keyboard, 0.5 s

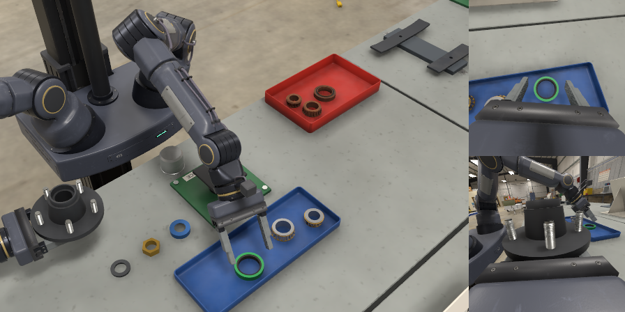R -357 882 707, 86 1 51, 51 1 -86, 77. L 25 928 653, 27 77 -58, -90 0 -43, 76. Base. Camera 994, -1 70 71, 100 1 0

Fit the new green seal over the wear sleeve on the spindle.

R> x10 L> a1 f13 s2
